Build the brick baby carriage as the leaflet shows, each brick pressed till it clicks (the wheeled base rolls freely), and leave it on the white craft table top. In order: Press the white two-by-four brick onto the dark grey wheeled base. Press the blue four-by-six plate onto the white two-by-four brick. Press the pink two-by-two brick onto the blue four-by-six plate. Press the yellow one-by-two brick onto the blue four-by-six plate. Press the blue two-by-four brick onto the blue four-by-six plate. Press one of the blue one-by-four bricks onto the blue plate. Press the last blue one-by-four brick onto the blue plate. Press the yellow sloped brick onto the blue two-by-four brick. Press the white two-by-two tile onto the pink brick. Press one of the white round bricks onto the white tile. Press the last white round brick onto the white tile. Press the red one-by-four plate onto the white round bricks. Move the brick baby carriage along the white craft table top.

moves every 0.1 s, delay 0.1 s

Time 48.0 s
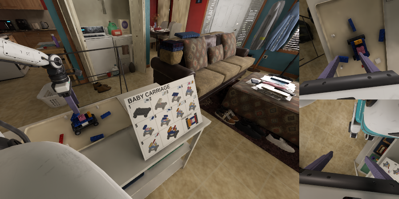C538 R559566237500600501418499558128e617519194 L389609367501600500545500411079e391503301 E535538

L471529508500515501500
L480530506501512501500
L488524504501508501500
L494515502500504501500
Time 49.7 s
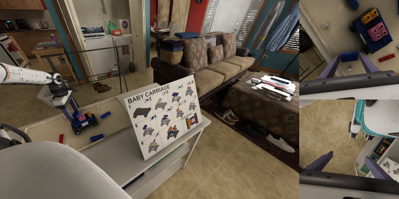C538 R559566237500600501418500558128e617519194 L377631371500600500523500403079e384525306 E535538

L500500500500500500460
L500500500500500500460
hold
L500500500500500500460
L500500500500500500490
L500500500500500500490
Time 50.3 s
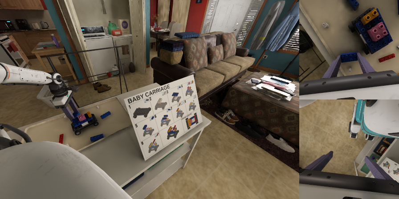C538 R559566237500600501418500558128e617519194 L377631371500600500523500403062e384525306 E535538

L500500500500500500490
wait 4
L500492500
L501482499500499500500
L505471494500496500500
L510464489500492500500e508461490
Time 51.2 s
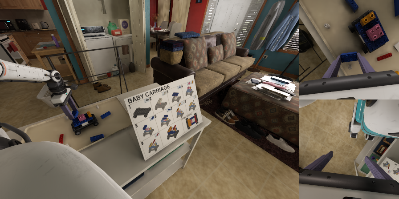C538 R559566237500600500418500558128e617519194 L378624370500600500526500403062e385519304 E535538

L514461482500487500500
L518463477500483499500
L521471473499482499500
L523481470499482499500
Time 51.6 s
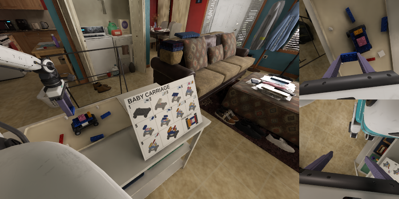C538 R559566237500600500418500558128e617519194 L385609360500600501547501412062e390500297 E535538

L522493472499485499500
L518501477500489499500
L512507485499493500500
L507508492499496500500
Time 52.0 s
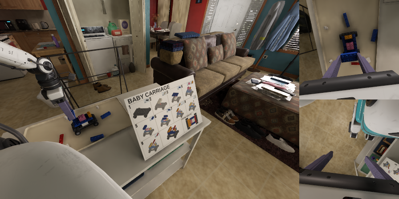C538 R559566237500600500418500558128e617519194 L393608350500600500562500422062e394492293 E535538

L503505497
L500502499
hold
hold
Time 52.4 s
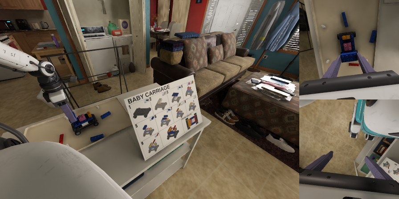C538 R559566237500600501418500558128e617519194 L394609349500600500564500423062e394492293 E535538

L500503502
L501507502
L501510501
L501511500
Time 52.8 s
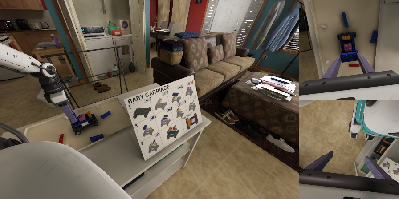C538 R559566237500600501418500558128e617519194 L394612350500600500563500423062e394494295 E535538

L502509502
L504507504501500500500
L503506503
L502505501
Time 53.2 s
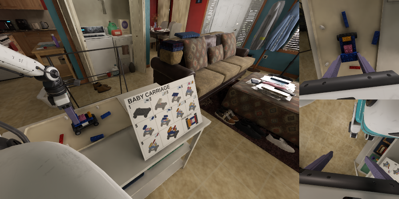C538 R559566237500600501418500558128e617519194 L395615351500600500563500423062e394495296 E535538

L501504500
L500504500
hold
hold
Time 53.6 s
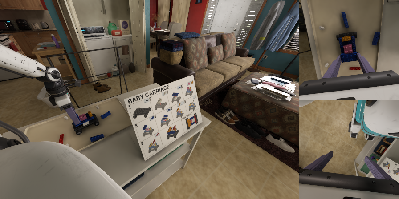C538 R559566237500600501418499558128e617519194 L395616351500600500563500423062e394496297 E535538

L499500499
L499496499
L500495500
hold
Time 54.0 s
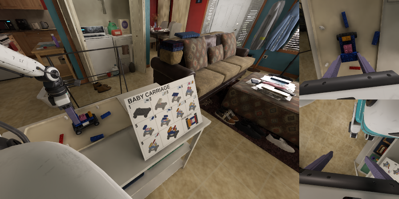C538 R559566237500600500418500558128e617519194 L395615351500600501563501423062e394495296 E535538

hold
hold
L499499498499500500500
L498498498
L500501502
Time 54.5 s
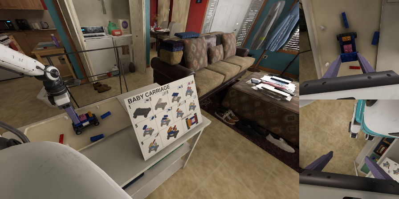C538 R559566237500600501418500558128e617519194 L395614351500600500563500423062e394495296 E535538

L503504504
L503506503
L501505502
L501503500
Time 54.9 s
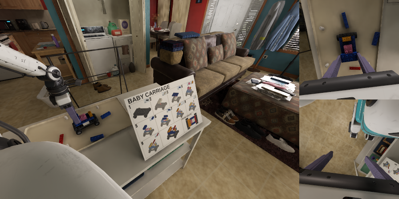C538 R559566237500600501418500558128e617519194 L396616352500600500563500423062e394496298 E535538

L501502499
L502502498
L502502497
L501503498
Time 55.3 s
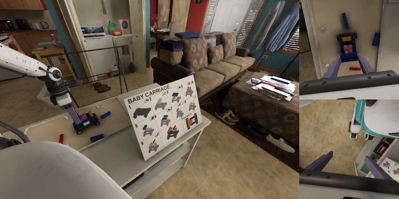C538 R559566237500600501418500558128e617519194 L396616352500600500563500423062e394496298 E535538

L499503500
L499504500
hold
hold
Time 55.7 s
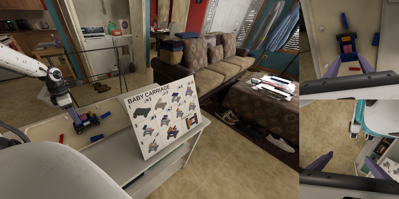C538 R559566237500600501418499558128e617519194 L396616352500600500563500423062e394496298 E535538

L499505500504500496500
L498507500507500492500
L498507499505500493500
L499506500501500498500
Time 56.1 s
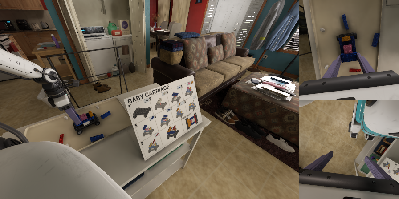C538 R559566237500600501418499558128e617519194 L396616352507600506563500423062e389498293 E535538

L500506501495500505500
L500507501492500510500
L499507500496500505500
L498507500501500499500
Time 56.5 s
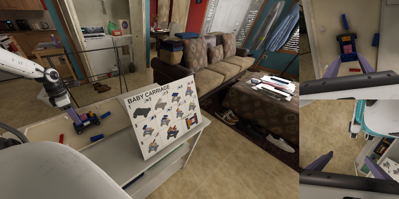C538 R559566237500600501418499558128e617519194 L396616352501600501563500423062e393497298 E535538

L498506499503500497500
L499507500501500499500
L500510501499500502500
L499513500497500503500
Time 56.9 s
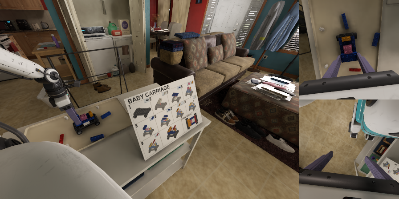C538 R559566237500600501418499558128e617519194 L396616352503600502563500423062e392497297 E535538

L499514500497500502500
L498512499
L497507499
L497502499
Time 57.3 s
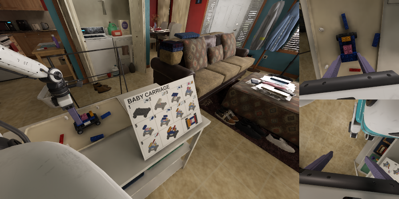C538 R559566237500600501418499558128e617519195 L396617352501600501563500423062e393497299 E535538

L498500499
hold
hold
L500501500500500501500
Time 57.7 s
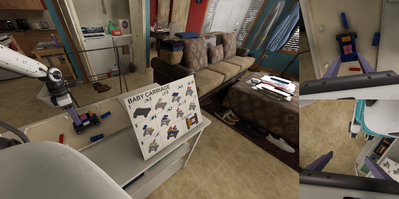C538 R559566237500600501418500558128e617519194 L396616352500600500563500423062e394497298 E535538

hold
hold
hold
hold
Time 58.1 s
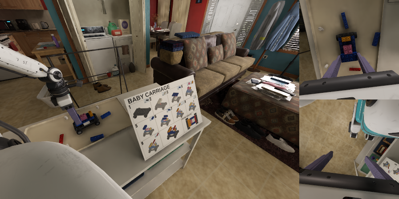C538 R559566237500600501418500558128e617519194 L396617352500600500563500422062e394497298 E535538

L499501500
hold
hold
L499501500500500500515
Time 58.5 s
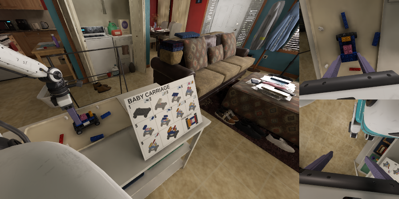C538 R559566237500600501418500558128e617519194 L396617352500600500563500422062e394497298 E535538

hold
hold
L500501500
hold
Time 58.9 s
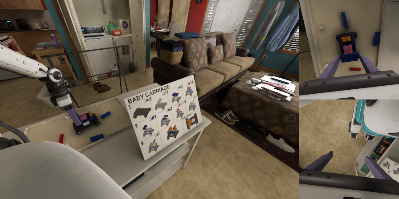C538 R559566237500600501418500558128e617519194 L396617351500600500563500422077e394497298 E535538

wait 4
L500499500
Le504498502
hold
hold
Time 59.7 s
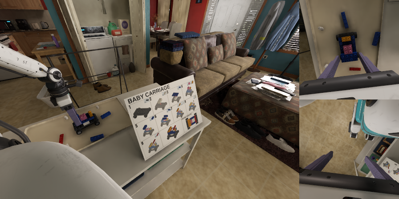C538 R559566237500600500418500558128e617519194 L396617351500600500563500422077e395496298 E535538

L501491501
L504483503502499498500
L514482511505498494500
L525488519508497490500
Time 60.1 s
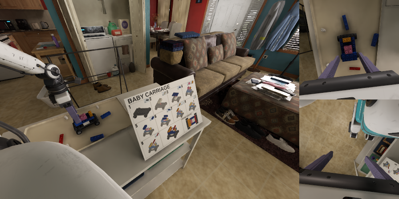C538 R559566237500600501418500558128e617519194 L399611354504600503564500423077e394494295 E535538

L534500528511496488500
L539511532512495486500
L540518532513495486500
L537519531513496487500
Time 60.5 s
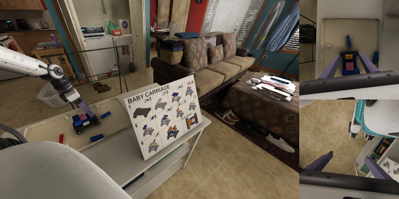C538 R559566237500600501418500558128e617519194 L412613365520596519569500427077e390499295 E535538

L531518526511496489500
L525516521509497491500
L517512514507498494500
L510508508505498496500
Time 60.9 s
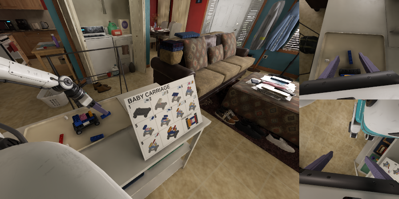C538 R559566237500600501418500558128e617519194 L425621375533588534572499431077e385510299 E535538

L504504503
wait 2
L500500500
L500501500500500500460
L500505500500501500460
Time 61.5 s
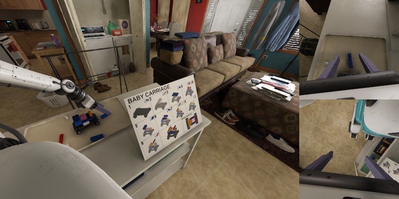C538 R559566237500600501418500558128e617519194 L427622376534586537573500432077e384513300 E535538

L500510500500502501460
L500513501500501501462
L500513500
L500508500
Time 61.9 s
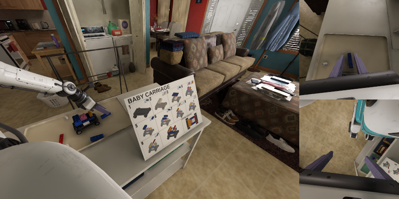C538 R559566237500600501418500558128e617519194 L427626377534587536572501431037e384515301 E535538

L500503500
hold
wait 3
L500500500500500500469
hold
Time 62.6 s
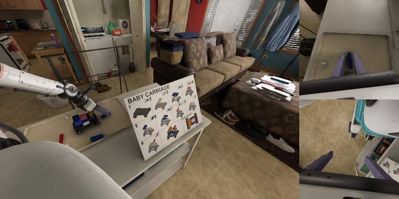C538 R559566237500600501418500558128e617519194 L427628377534587536572501431031e384517302 E535538

hold
hold
hold
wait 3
L500491499
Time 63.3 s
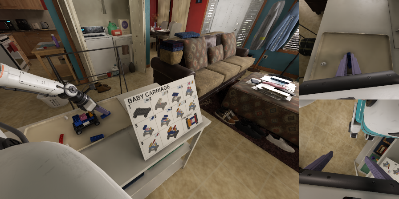C538 R559566237500600501418500558128e617519194 L427628377534587536572501431014e384517302 E535538

L499481499500501500500
L495467498500502500500
L491458496500503499500
L488453495500504499500
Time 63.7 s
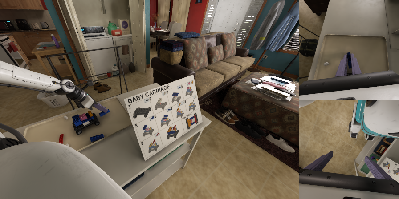C538 R559566237500600500418500558128e617519194 L426620376535587536571501430014e384512298 E535538

L485456494499505500500
L475470491499505500500
L466486487500504500500
L466501487500503499500
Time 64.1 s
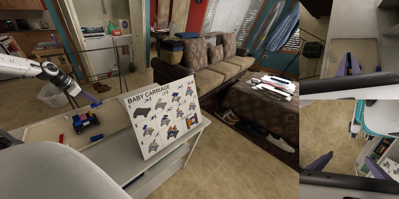C538 R559566237500600500418500558128e617519194 L418602373537587533567500425014e381505287 E535538

L471509490500503500500
L481513493
L490511496
L496507499
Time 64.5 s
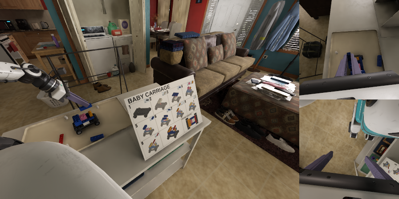C538 R559566237500600500418500558128e617519194 L406604368539586532563500423014e377509281 E535538

hold
L500500500
hold
hold
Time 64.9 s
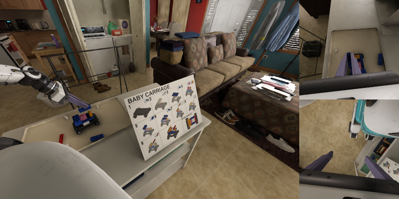C538 R559566237500600501418500558128e617519194 L405606368539586532563500423014e377510282 E535538

hold
L504493502
L509486504500499500500
L522485508500498500500
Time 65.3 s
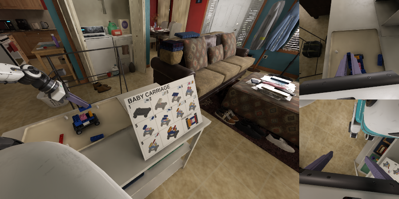C538 R559566237500600501418500558128e617519194 L407603369539586532564500423014e378508282 E535538

L533490512500497500500
L536503513500496500500
L532516512500495500500
L524531510501495500500
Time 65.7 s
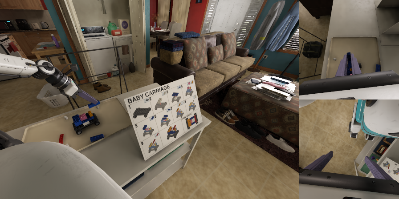C538 R559566237500600501418500558128e617519194 L419603374536587534568500426014e381505287 E535538

L516541507501495500500
L510540505
L506533503500498500500
L503523501
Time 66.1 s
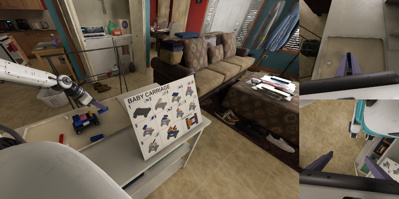C538 R559566237500600501418500558128e617519194 L426619376535587536572501430014e384511297 E535538

L501515500500499500500
L500510500
L500509500
L500507500
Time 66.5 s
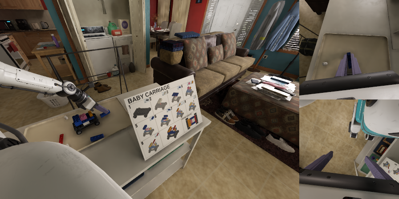C538 R559566237500600501418500558128e617519194 L427625377534587537573500431014e384515301 E535538

L500506500
L500504500
L500503500
hold
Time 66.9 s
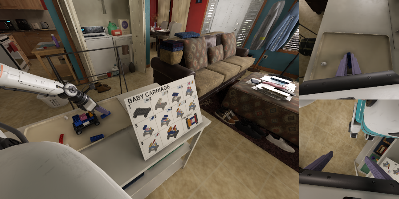C538 R559566237500600501418500558128e617519194 L427628377534587536572500431014e384517302 E535538

hold
L500500500500500500517
hold
hold
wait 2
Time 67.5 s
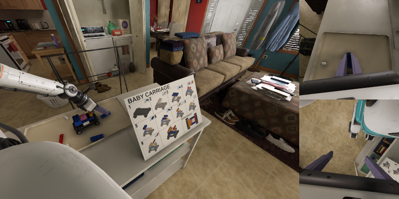C538 R559566237500600501418500558128e617519194 L427628377534587536572500431031e384517302 E535538

hold
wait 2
L499493500
L500487500
L500486499
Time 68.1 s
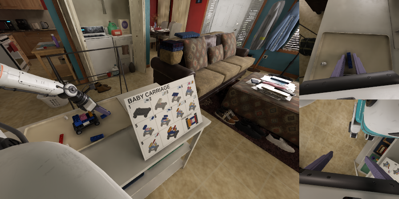C538 R559566237500600500418500558128e617519194 L427626377534587537573501431031e384515301 E535538

L500490499
L500495500500500499500
hold
L500500500
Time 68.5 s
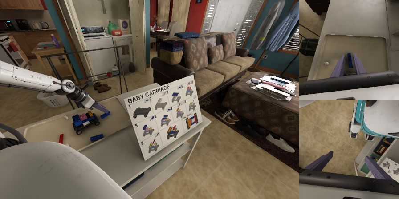C538 R559566237500600501418500558128e617519194 L427622376534586537573500431031e384513300 E535538

hold
L500500500
L500505501500499501500
L500510501
L500513501
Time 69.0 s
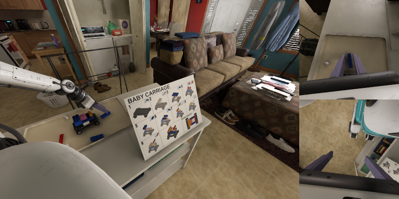C538 R559566237500600501418500558128e617519194 L427623377534587537573500432031e384514300 E535538

L499512500
L500508500
hold
hold
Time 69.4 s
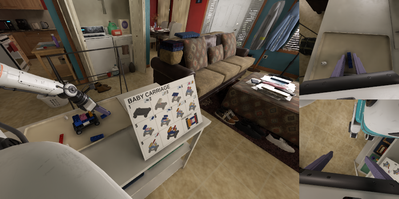C538 R559566237500600501418500558128e617519194 L427628377534587537573500432031e384517302 E535538

hold
hold
L500500500500500500469
hold
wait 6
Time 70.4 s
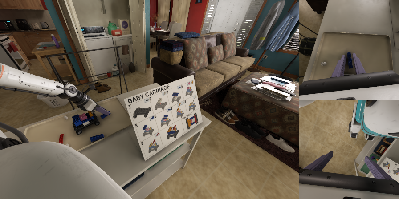C538 R559566237500600501418500558128e617519194 L427628377534587537573500432018e384517302 E535538

hold
hold
L499491500
L498481499500501500500
L496468497500502500500
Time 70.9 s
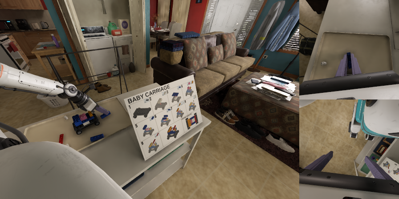C538 R559566237500600500418500558128e617519194 L427627377534587537573500432014e384516301 E535538

L493460496500503500500e498478480
L488456495499505500500e497479477
L484460492499505499500
L474474488500505499500
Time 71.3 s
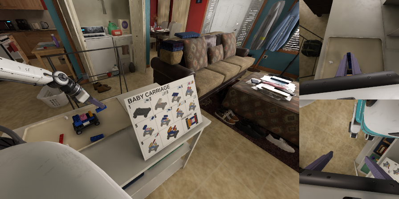C538 R559566237500600500418500558128e617519194 L422608375536587535569500428014e382506290 E535538

L465489485500505500500
L464499486500504500500
L470504488500503500500
L480507491
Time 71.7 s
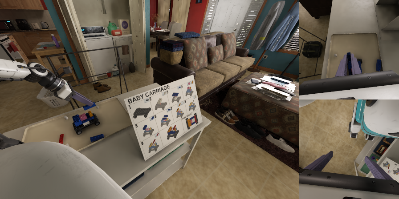C538 R559566237500600500418500558128e617519194 L409604369539586533564500424014e378508281 E535538

L488508495499501501500
L495506498
hold
hold
